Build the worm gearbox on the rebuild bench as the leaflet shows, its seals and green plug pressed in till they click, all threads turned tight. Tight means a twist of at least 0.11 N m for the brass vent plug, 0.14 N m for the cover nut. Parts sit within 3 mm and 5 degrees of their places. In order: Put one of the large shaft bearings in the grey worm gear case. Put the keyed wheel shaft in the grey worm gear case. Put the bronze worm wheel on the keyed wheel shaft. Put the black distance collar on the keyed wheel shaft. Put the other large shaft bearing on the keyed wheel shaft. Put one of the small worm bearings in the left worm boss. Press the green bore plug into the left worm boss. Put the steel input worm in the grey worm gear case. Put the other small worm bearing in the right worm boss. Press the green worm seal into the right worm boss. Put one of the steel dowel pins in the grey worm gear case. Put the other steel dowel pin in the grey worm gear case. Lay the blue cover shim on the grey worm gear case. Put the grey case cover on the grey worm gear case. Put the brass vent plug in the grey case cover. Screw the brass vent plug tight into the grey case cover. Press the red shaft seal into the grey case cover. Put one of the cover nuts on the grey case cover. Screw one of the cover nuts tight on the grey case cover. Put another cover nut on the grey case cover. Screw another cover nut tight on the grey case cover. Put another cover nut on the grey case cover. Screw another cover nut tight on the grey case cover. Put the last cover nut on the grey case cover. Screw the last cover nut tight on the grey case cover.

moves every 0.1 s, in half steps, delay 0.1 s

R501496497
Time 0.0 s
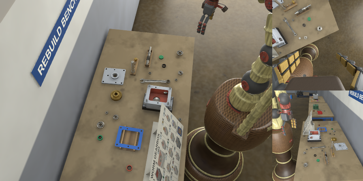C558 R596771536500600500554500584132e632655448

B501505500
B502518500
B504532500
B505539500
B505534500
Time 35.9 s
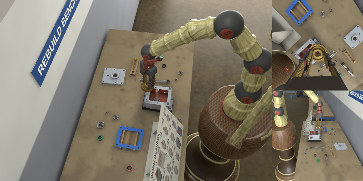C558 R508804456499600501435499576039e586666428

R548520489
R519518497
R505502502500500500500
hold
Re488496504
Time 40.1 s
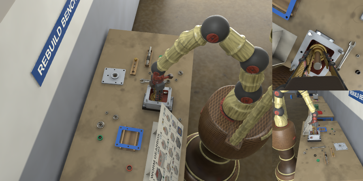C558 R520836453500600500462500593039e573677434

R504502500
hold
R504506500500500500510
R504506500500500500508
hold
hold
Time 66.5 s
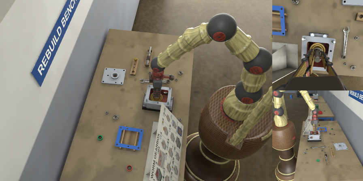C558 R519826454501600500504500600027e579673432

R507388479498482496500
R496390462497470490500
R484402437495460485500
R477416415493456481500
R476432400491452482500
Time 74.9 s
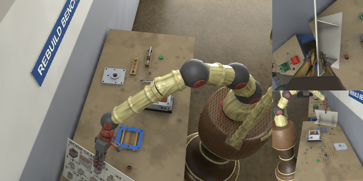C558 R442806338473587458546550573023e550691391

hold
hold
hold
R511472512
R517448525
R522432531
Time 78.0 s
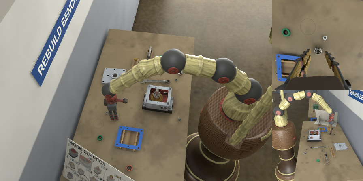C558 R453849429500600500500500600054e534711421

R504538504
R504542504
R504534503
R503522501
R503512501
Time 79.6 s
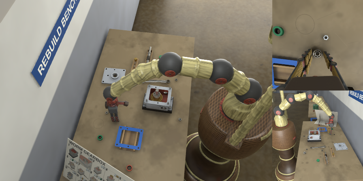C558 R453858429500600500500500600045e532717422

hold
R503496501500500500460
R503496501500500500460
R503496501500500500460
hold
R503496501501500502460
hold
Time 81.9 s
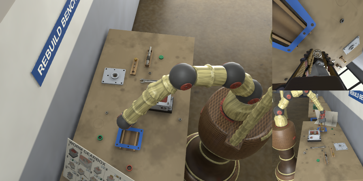C558 R483845422511581558432463563033e541705395

R594496482548458440500
R595496483548464435500
R598496486547470434500
R601496492546476432500
R603496504544484433500
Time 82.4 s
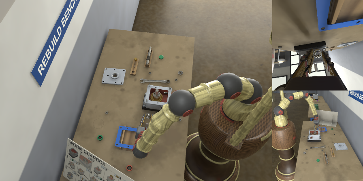C558 R507844417517539591402494520033e539722373

R599496519540490437500
R571496538530496453500
R539496545520498472500
R516496532507500487500
Re484510495
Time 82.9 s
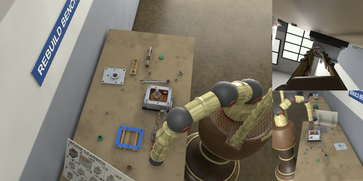C558 R527844423518501598408536516033e537740366

R504496500500500500500
hold
R503498501
R504500512
R506500521501500502500
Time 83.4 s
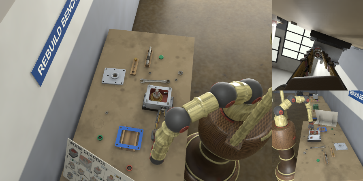C558 R528844424517500598409537516033e536740366

R507498519503500510500
R505496509504500521500
R503496505504500525500
R504496507504500525500
R504496507504500525500
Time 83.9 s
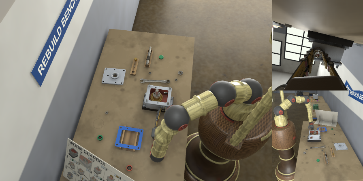C558 R529844428518500598405525517033e536740369

R504496507504500525500
R504498507504500525500
R505496509505500522500
R505496509503500514500
hold
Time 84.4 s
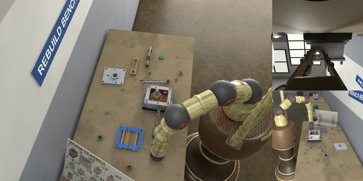C558 R529844429518500598402503518033e536740370

hold
R511498504
R513498500501500502510
R515498499501500502507
Re493510490
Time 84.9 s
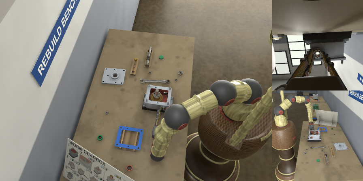C558 R529844429518500598402500518033e536740370

hold
hold
hold
hold
R504498500500512500500
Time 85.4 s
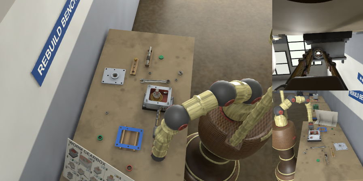C558 R530844429517500599401500517041e536740369

R504498498499522498500
R502498499499528498500
R502498499500526500500
R504498500500518500500
hold
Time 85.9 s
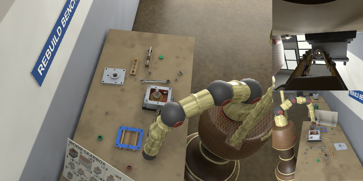C558 R528844428535500594406499535040e532742373

R508498503499502498500
R508498503499500498490
hold
hold
hold
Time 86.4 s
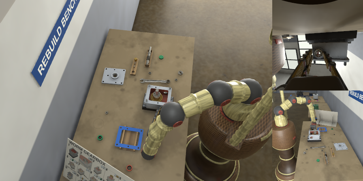C558 R528844428535500594406500535041e532742374

hold
hold
R512498501
R495498503499500498500
R476498505499494498500
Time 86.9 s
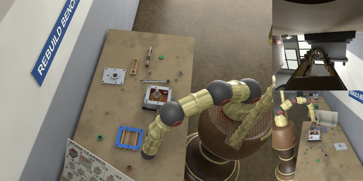C558 R527844428534500594406500534031e532742374

R473498505500484500500
R484498504500476500500
R498498510500478500500
R505496518500486500500
R507496528500492500500
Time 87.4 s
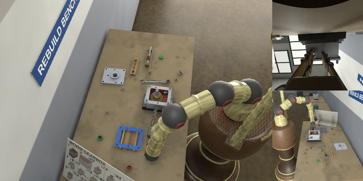C558 R523844429520500598402500520031e533742372

R508496534
R508496529
hold
hold
R507498505500496500469
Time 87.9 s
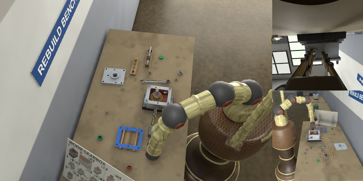C558 R523844430519500598402499519031e533741373

R510498488497496499500
R512504485485496501500
R514508484473498505500
R516512487462500508500
R519514493453500508500
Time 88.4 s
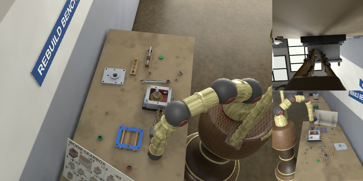C558 R525846428517514597402500518013e536736371

R516512496456502506500
R513508500467502506500
R510504511
R508500521494500501500
R506498526
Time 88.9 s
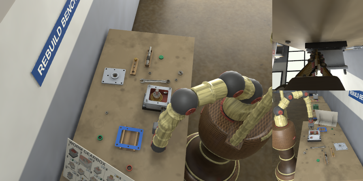C558 R528849428516541590402500518000e541718376

R507498532
R509498531
R507498528
R505498513
R504496498
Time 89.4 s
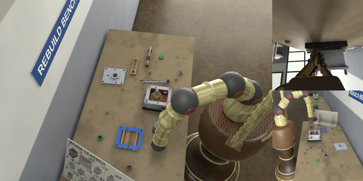C558 R529849429516542589402500518000e541717378

R502486495
R504476498
R506478508
R509486518
R510490529
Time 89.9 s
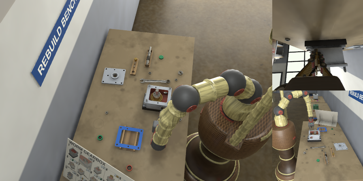C558 R528846429516543589402500517000e543714377

R513492534
R512494532
R511494526
R509494509
R507496492
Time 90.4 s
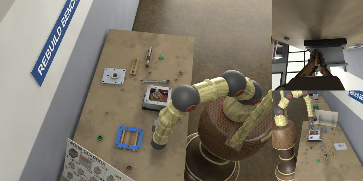C558 R528846430516543589402500518000e543713379

R505508488
R506518490
R507516505
R506506521
R507502532
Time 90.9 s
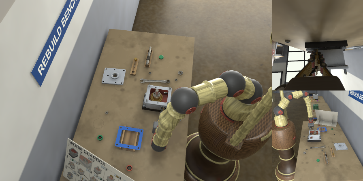C558 R529849429516542589402500517000e542717377

R509502540
R511502539
hold
hold
R506500504
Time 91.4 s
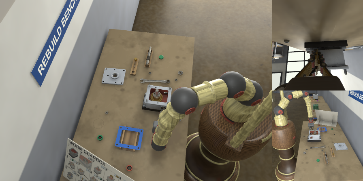C558 R528849429515542589401500517000e541716379

R500498473500502500540
R493492432496504506540
R485480400493504513540
R484456412492506515540
R487436448490508516540
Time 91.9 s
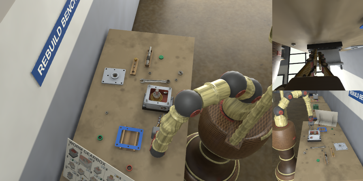C558 R526846416515546587402495520008e545715371

R491418505488510517540
R498404553487512518535
R503402581484514522500
R506406591484514522500
R509412594485514523500
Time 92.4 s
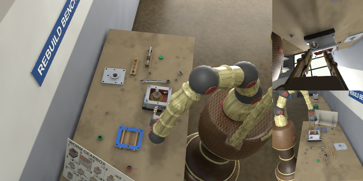C558 R524824424514560579407481531052e557691383

R508418597485516523500
R509424603484518522500
R508430608484520522500
R508438614484520522500
R509444616484522522500
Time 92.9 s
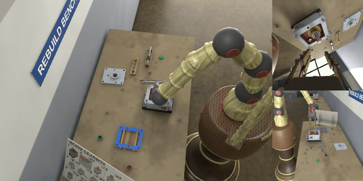C558 R526804452512574566419469550055e578668408

R509454619484522522500
R510464622481522521500
R509476625480524519500
R509488628482524518500
R507502629482524518500
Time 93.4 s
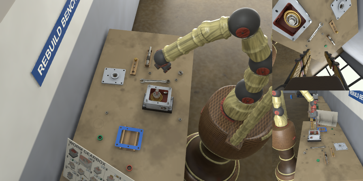C558 R529795485509587548439467572055e593661424

R510514627481526516500
R509524625482526513500
R508536622482524513500
R509548619482524513500
R509556616483524511500
